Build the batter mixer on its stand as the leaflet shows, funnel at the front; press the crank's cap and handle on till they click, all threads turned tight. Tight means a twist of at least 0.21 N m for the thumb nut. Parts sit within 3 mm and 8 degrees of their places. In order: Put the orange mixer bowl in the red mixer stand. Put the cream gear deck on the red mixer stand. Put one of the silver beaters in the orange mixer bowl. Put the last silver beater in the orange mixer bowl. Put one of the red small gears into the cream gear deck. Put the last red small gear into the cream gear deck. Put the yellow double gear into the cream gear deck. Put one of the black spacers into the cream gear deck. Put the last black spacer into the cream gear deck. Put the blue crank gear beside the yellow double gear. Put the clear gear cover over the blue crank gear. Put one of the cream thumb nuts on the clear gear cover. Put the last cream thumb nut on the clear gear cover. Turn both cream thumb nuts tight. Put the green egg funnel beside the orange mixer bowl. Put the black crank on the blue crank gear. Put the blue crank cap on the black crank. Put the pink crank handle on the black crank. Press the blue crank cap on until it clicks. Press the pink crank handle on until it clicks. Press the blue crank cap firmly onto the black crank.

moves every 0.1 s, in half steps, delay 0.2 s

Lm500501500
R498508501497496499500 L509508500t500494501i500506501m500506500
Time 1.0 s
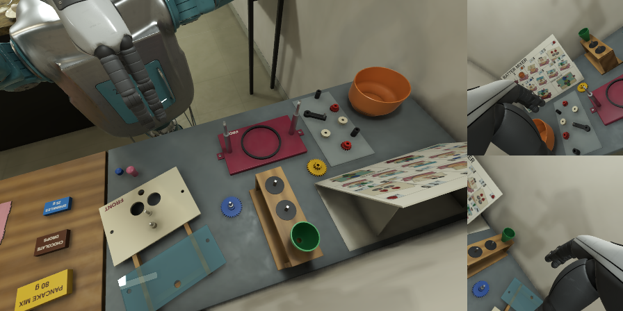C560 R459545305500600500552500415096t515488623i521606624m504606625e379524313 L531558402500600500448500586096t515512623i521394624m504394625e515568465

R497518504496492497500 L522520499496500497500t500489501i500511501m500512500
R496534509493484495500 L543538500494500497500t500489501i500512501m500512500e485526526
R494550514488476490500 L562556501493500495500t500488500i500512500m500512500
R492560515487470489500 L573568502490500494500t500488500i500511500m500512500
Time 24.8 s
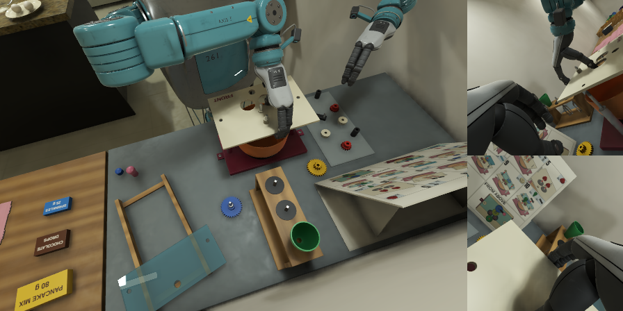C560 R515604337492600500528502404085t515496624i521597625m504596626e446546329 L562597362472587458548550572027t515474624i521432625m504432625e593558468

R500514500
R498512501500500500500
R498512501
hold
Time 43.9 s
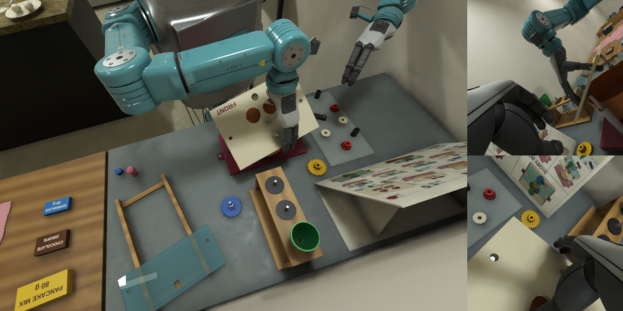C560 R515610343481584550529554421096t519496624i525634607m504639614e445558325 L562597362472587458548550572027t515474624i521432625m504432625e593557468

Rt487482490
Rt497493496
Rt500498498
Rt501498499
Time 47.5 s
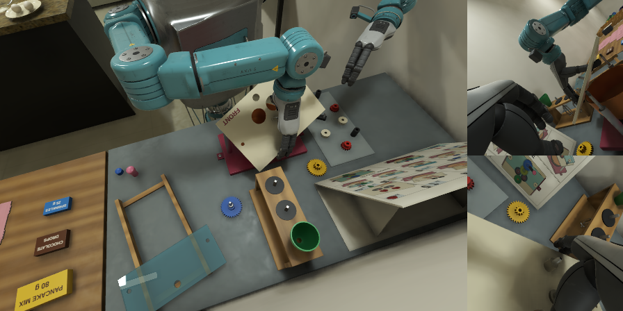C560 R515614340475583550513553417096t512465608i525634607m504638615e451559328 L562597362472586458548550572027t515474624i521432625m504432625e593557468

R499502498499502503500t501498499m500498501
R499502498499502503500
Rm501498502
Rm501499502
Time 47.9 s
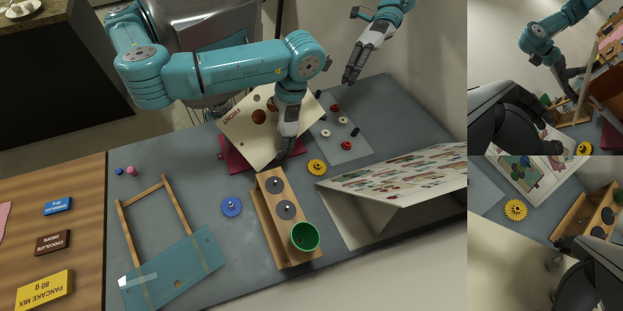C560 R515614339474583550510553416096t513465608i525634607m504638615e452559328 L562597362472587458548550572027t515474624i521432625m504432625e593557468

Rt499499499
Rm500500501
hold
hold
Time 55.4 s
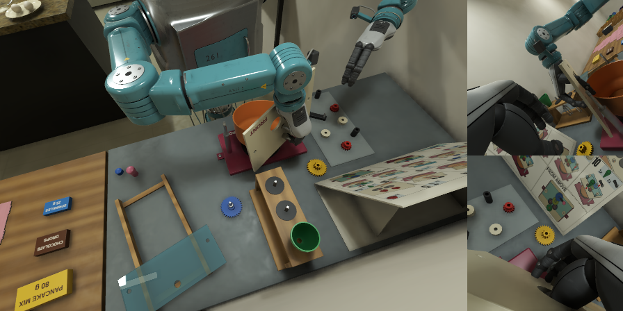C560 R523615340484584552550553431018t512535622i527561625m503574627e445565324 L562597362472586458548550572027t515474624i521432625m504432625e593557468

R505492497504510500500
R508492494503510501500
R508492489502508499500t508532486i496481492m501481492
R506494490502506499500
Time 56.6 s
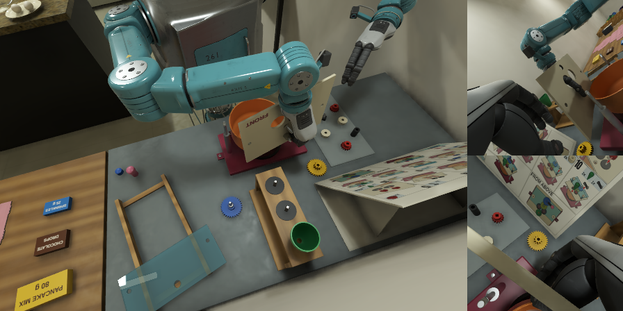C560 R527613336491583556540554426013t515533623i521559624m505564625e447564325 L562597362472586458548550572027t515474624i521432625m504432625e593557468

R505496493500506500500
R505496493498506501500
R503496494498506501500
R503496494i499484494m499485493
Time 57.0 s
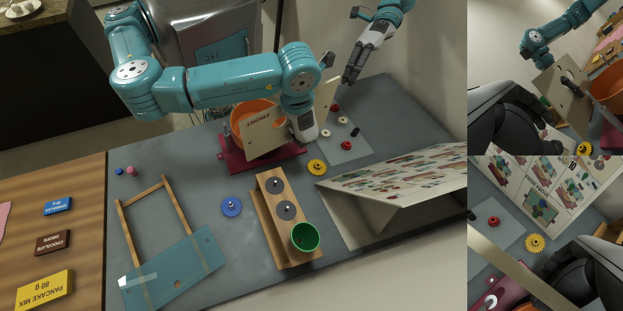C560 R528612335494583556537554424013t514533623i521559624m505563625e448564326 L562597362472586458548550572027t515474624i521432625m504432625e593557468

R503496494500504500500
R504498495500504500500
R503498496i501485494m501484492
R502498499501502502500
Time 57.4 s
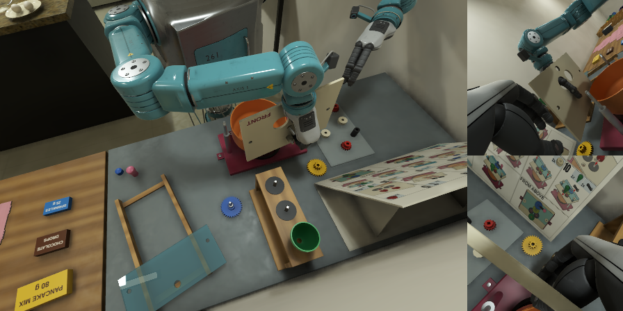C560 R529611333496583556534554423013t513533623i519559624m504563624e449563326 L562597362472586458548550572027t515474624i521432625m504432625e593557468

R500498500
hold
hold
hold
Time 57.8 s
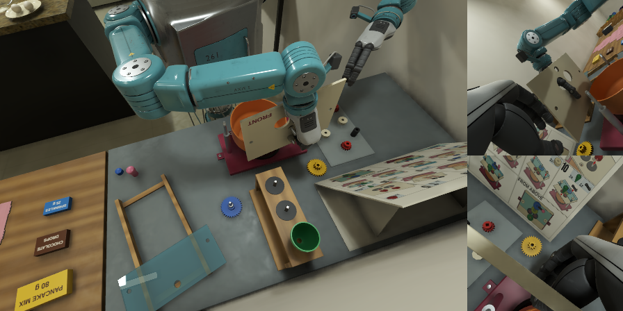C560 R529611333496583556533554423013t514533623i522558624m505563624e449563326 L562597362472586458548550572027t515474624i521432625m504432625e593557468

R502486492 L487502509502500499500
R505468484 L469504519504502500500e499506512
R505444479498500501500 L448506530507504501500e499506519
R503432480496500500500t504533485i498486494m500484491 L430510539509504500500
R499442489486502494500 L418510541511504499500
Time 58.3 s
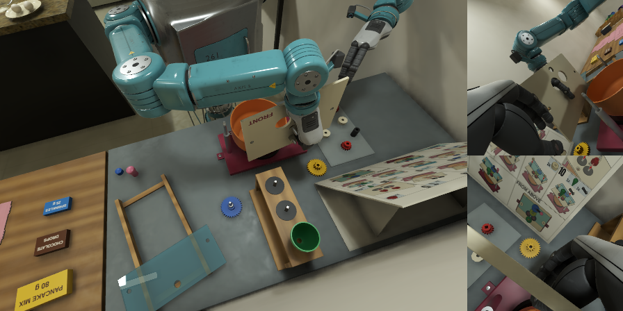C560 R529607331496583556533554423013t514533623i522558624m505563624e450560327 L558597365472587460549549573027t515474624i521432625m504432625e593558471

R493466499475502491500 L410512536513506500500
R488486504470502491500 L406514523513506500500
R489494506471502493500e470474495 L406516507513506500500
R490496507470502491500 L409516482513506500500
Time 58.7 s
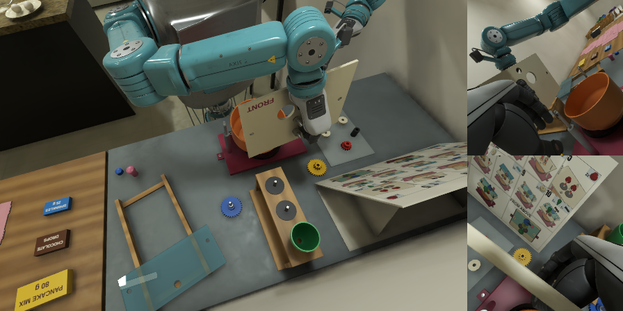C560 R529597329501590543534540415012t514532622i520558624m506561622e447555327 L538600373471591470552541575027t515474624i521432625m504432625e591550469

R489496508470502491500 L419520462512506501500
R489496508471502493500 L436532457510506502500
R489496508471502493500 L457542466510504502500
R490498512473504492500 L479540482
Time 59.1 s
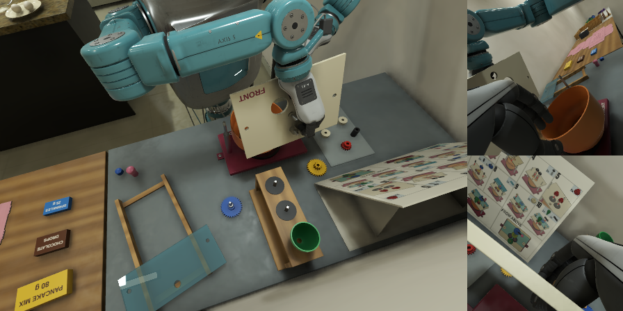C560 R527597330507597525535521409012t514532622i520558624m506560621e442550327 L522604369471593478555535576027t515474624i521432625m504432625e586538448

R491498509474504493500i500487495 L494530494
R492498506479502495500 L500518500
R496498505487500498500
R496498502493500499500
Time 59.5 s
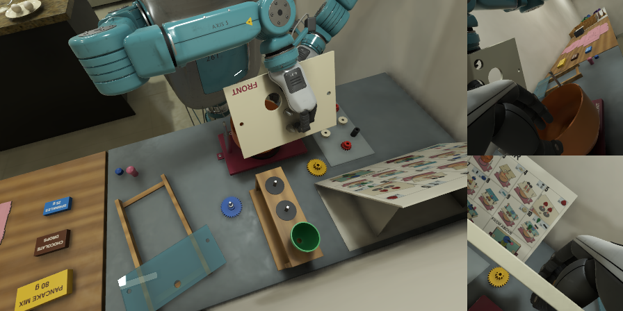C560 R525597331513599505534500406012t514532622i521558624m506560621e441547327 L518612365470594482556532577027t515474624i521432625m504432625e585539440

hold
hold
hold
L496516497
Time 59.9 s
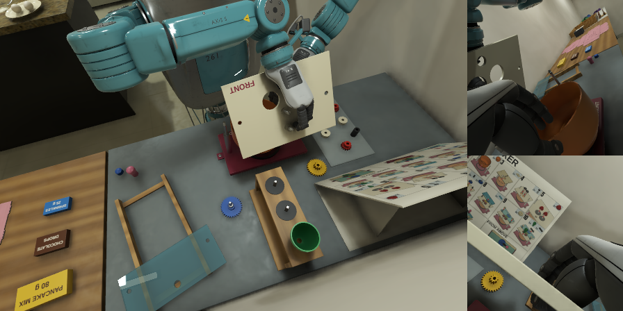C560 R525597331514599500534495406012t514532622i521558624m506560621e441547327 L518612365470594482555533577027t515474624i521432625m504432625e585539440

Rt505534485i499488496m498486494 L492532493
L488542490
L488540490
L489534492
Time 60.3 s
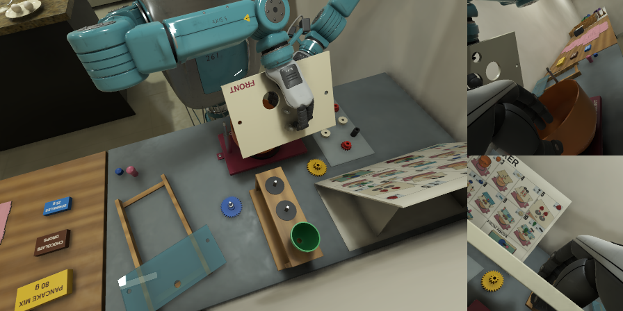C560 R525597331514599500534495406012t514532622i521558624m504560621e441547327 L517618364470594482556532577027t515474624i521432625m504432625e585540435

L493526495
L495514498
L499504498500500500500
L500500500
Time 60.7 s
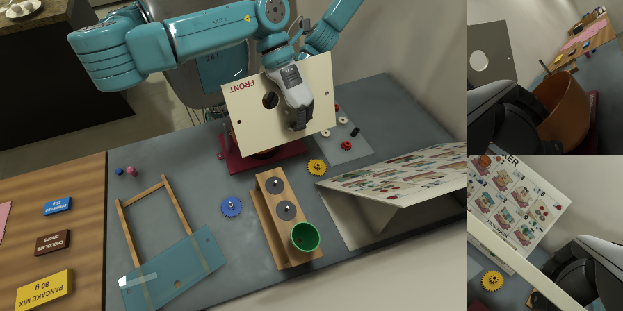C560 R525597331514599500534495406012t514532622i521558624m503560621e441547327 L515623363470594482555532577027t515474624i521432625m504432625e584542430

hold
Rt503535485m502486494
hold
Lt500498500i500501500m500503500
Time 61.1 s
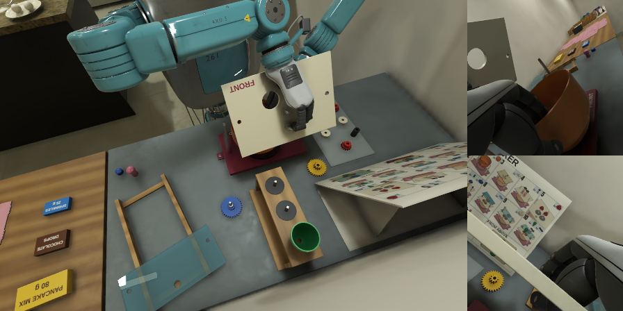C560 R525597331514599500534495406012t514532622i521558624m503560621e441547327 L515623363470594482555532577027t515474624i521432625m504432625e584543430

Lt500495500i500503500m500505500
hold
Lt500496500i500503500m500505500
Lt500496500i500503500m500505500
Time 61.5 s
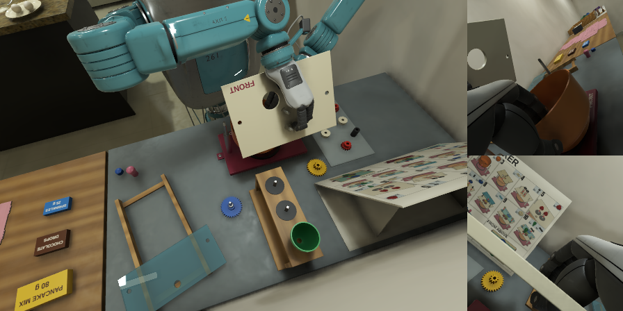C560 R525597331514599500534496406012t514532623i521558624m505560621e441547327 L515623363470594482555532577022t515471624i521434625m504435625e584542430

Li500503500m500505500
Lt500496500i500503500m500505500
Lt500496500i500503500m500505500
Lt500496500i500503500m500505500
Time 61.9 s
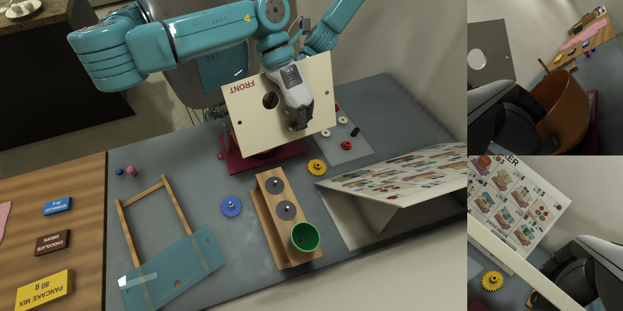C560 R525597331514599500534495406012t514532623i521558624m505560621e441547327 L515623363470594482555532577013t515467624i521438625m504441625e584542430

Lt500496500i500504500m500505500
Lt500501500m500505500
Li500504501m500503500
Li500504501m500501500
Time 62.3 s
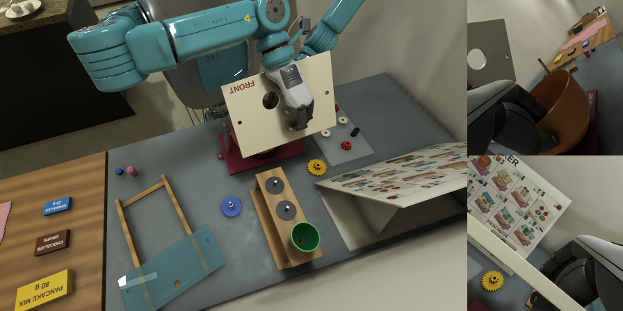C560 R525597331514599500534495406012t514532623i521558624m505560621e441547327 L515623363470594482555532577004t515464625i521442625m504448626e584542430

Li500505500
Lt501493498i500505498m500503498
Lt502478492i499514494m501508496
Lt504466484i498520489m501513493
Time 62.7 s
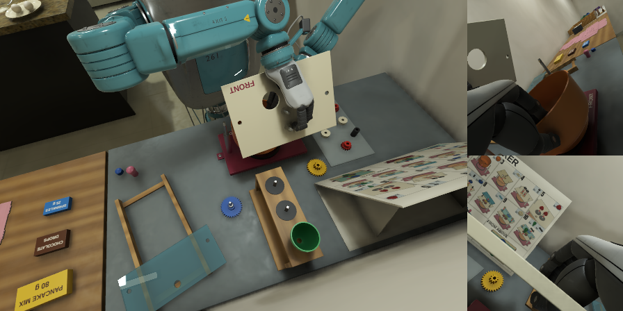C560 R525597331514599500534495406012t514532623i521558624m505560621e441547327 L515623363470594482555532577003t515465624i521447626m504449626e584542430

Lt505464481i498523487m501514492
L500498500
Rt502535484 L500490500
L500484500497500499500
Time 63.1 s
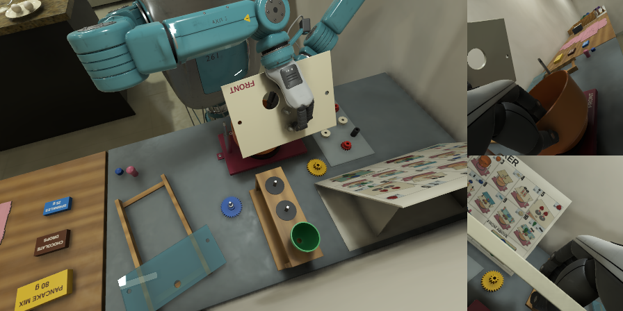C560 R525597331514599500534496406012t514532623i521558624m505560621e441547327 L515623363470594482556532577000t516461623i521449625m504450625e583542430

L502486499495500498500
L504492500492500498500
L506494499491500496500
L505496497491500496500
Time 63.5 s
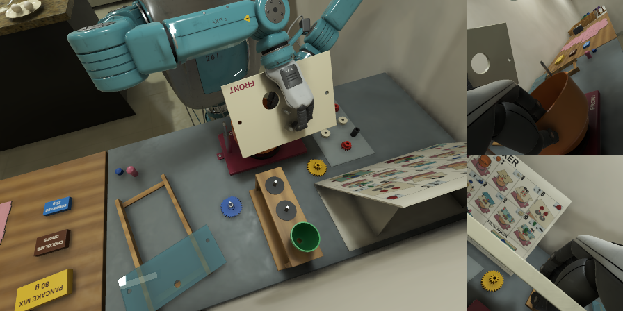C560 R525597331514599500534496406012t514532622i521558624m505560621e441547327 L516621363471594479556534576000t516461623i521449625m504450625e583540431

L505498497491500496500
L505498497491500496500
L506496499491500496500
L504496500489500497500
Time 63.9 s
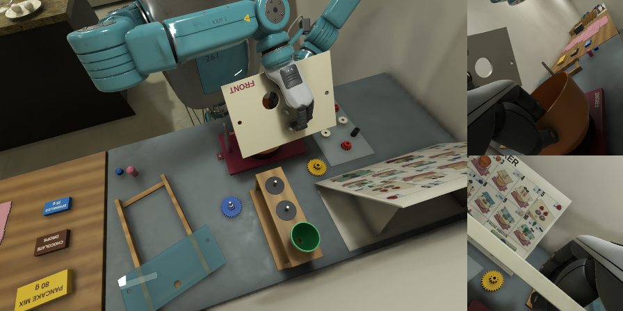C560 R525597331514599500534496406012t514532622i521558624m505560621e441547327 L517620362475593473557537573000t516461623i521449625m504450625e582539431

L504498498492500498500
L504498498494500497500
L502498499495500498500
hold
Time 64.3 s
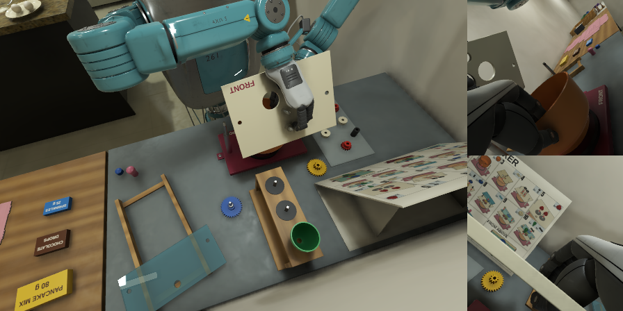C560 R525597331514599500534496406012t514532622i521558624m505560621e441547327 L518620361477592468558539571000t516461623i521449625m504450625e582538431

hold
hold
L499502498501500502500
L499506498502500504500
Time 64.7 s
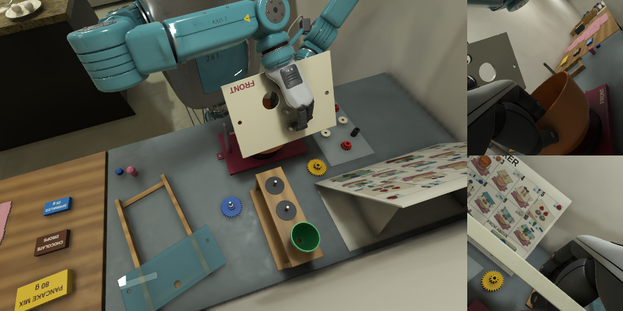C560 R525597331514599500534496406012t514532622i521558624m505560621e441547327 L518620361477592467558540571000t516461623i521449625m504450625e582538431

L499508498504500503500
L499508498504500503500
L497510499
L498516501
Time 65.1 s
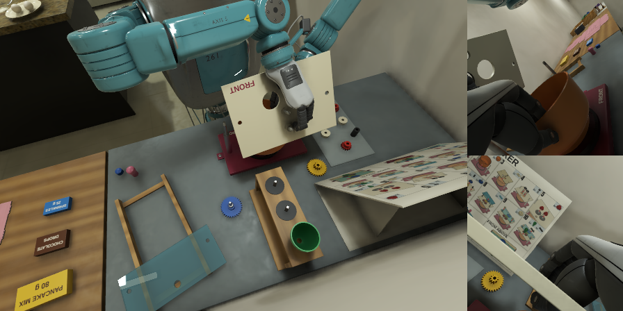C560 R525597331514599500534495406012t514532622i521558624m505560621e441547327 L518621361476592469558539572000t516461623i521449625m504450625e582540430

L500518500
L500516500
L500510500
Lt504466481m501515491
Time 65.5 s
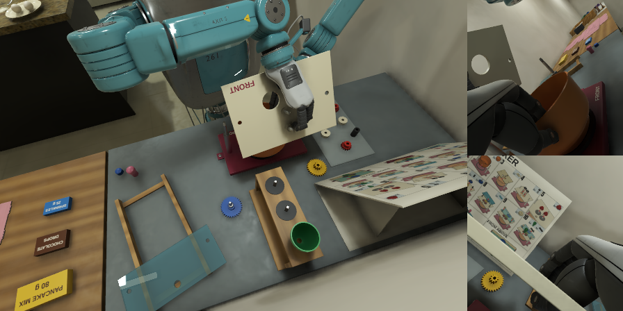C560 R525597331514599500534496406012t514532622i521558624m505560621e441547327 L518625361475592470558539572000t516461623i521449625m504450625e583542428

hold
Rt501536484i499489496
Lt502474488i498518491m500511494
L500502500t500491497i499506497m500504498
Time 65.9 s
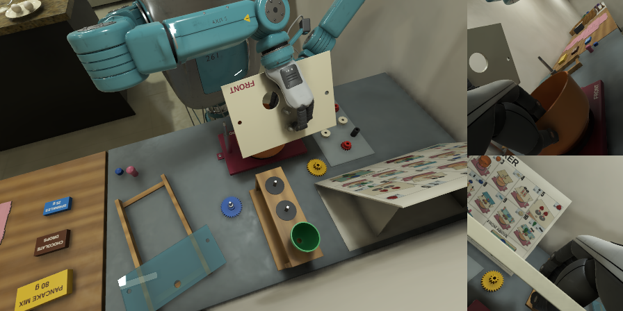C560 R525597331514599500534495406012t513532622i521558624m505560621e441547327 L518625361475592469558539572000t516460623i521449625m505450625e583542428

Lt500501500i500499500m499500500
Lt500501500i500499500m500499500
L500500500t500502500i500499500m500499500
L500498500i500498499m500498499
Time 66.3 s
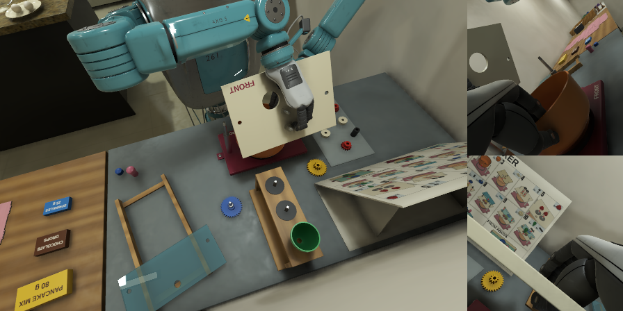C560 R525597331514599500534495406012t513532622i521558624m505560621e441547327 L518625361475592469558540572001t516463624i521446625m505448626e583542428

Lt500506500i500494500m500493499
L500496500t500513500i500488500m499485499
L500492500i500488500m499486500
L500476500t500506500i500492500
L501458502t500501501
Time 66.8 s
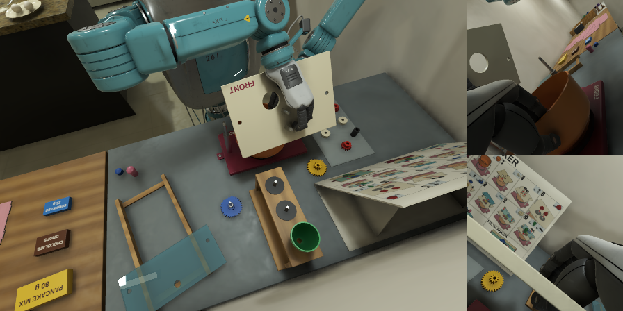C560 R525597331514599500534496406012t513532622i521558624m505560621e441547327 L518625361475592469558540572019t516472624i521437625m505437625e583542429

L507434510
L520422521498498501500
L544432540495496503500
L567452555496496505500
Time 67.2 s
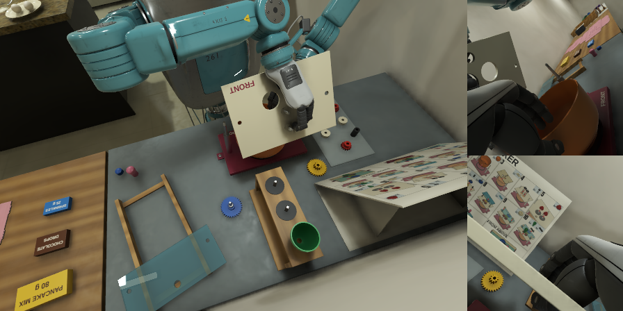C560 R525597331514599500534496406012t513532622i521558624m505560621e441547327 L519614362475592469557540572028t516475625i521432625m504431625e583536439

L590464545496494505500e548602646
L603470523496494505500e531612619
L607474497496494505500e515588576
L604474479496494505500
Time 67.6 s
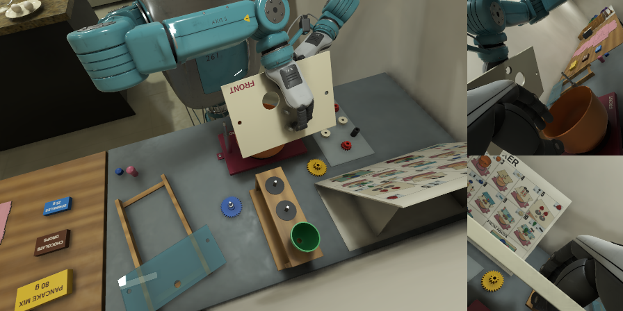C560 R525597331514599500534495406012t513532622i521558624m505560621e441547327 L534604371474590464553544572028t516475625i521432625m504431625e592553467

L596476467495496503500
L583480465495496503500
L561486470496496502500
L539492479
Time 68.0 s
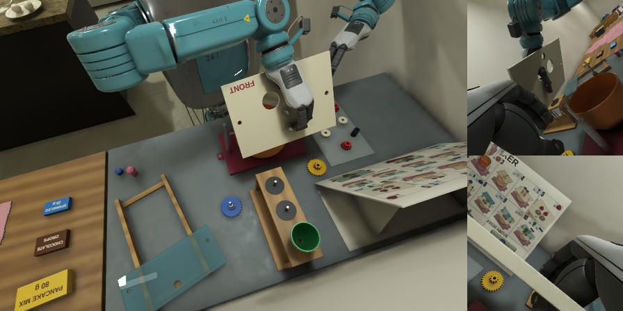C560 R525597331514599500534495406012t513532622i521558624m505560621e441547327 L555598366472587460550549572028t516475625i521432625m504431625e593561471

L519496488
hold
hold
hold
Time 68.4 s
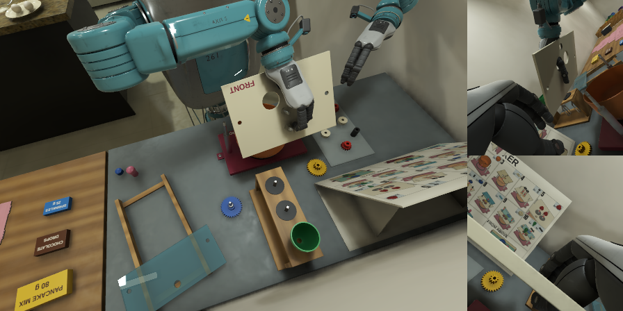C560 R525597331514599500534495406012t513532622i521558624m505560621e441547327 L562597362472587459548550572028t516475625i521432625m504431625e594561468

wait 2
R501498497 L502500499 B499500500
R502498495 L503500496 B498500500
R502498492 L502500492 B496500500
R503500489t502536483 L503500489 B494501500
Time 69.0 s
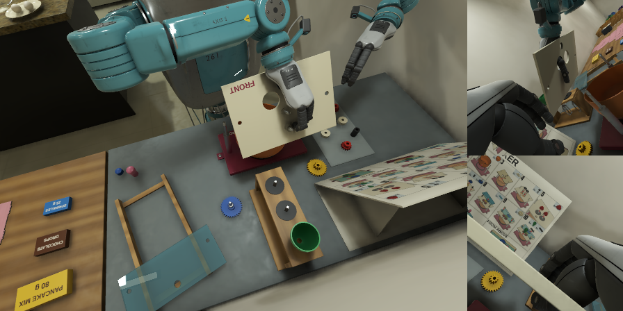C560 R525597331514599500534496406012t513532622i521558624m505560621e441547328 L562597362472587459548550572028t516475625i521432625m504431625e594561469

R504500486 L504500486 B492502500
R506498486 L507498483 B491502500
R509498482 L508498480 B490502500
R508498477 L508500477 B489502500
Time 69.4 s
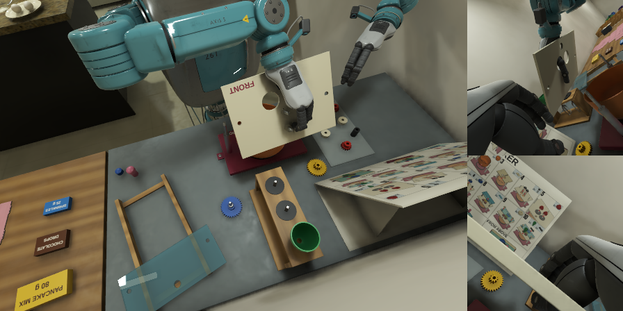C560 R525597331514599500534496406012t513532622i521558624m505560621e440548330 L562597362472587459548550572028t516475625i521432625m504431625e593560468

R507498476e501496502 L508502477 B488502500
R509498475 L509500475 B487503500
R511498474 L510498472 B486503500
R512498471 L512500471 B485503500
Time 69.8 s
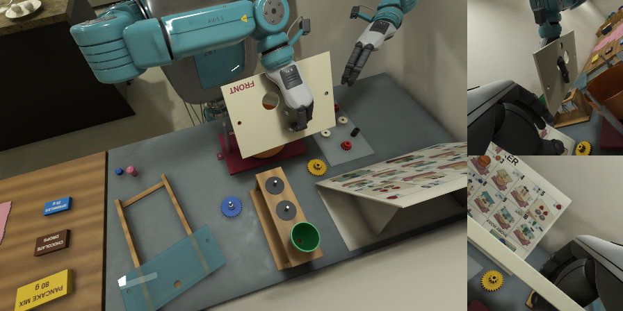C560 R525597331514599500534496406012t513532622i521558624m505560621e438548335 L562597362472587459548550572028t516475625i521432625m504431625e591560468

R511498469 L512500471 B484503500
R511498469 L511500469 B484503500
R512498471 L511500469 B484503500
R512498471 L511500469 B484503500
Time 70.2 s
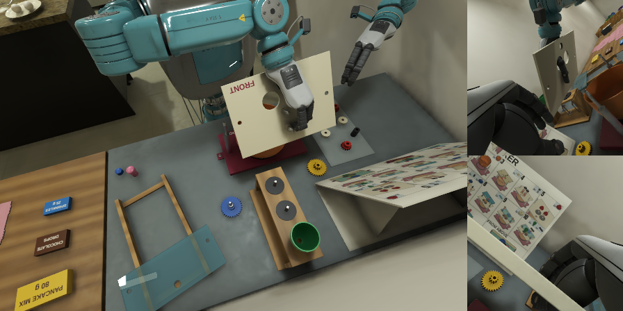C560 R525597331514599500534496406012t513532622i521558624m505560621e437550342 L562597362472587459548550572028t516475625i521432625m504431625e589560469

R511498469 L512500471 B485503500
R509498470 L512498471 B485503500
R510500472 L510500472 B486503500
R509498475 L508500473 B486503500
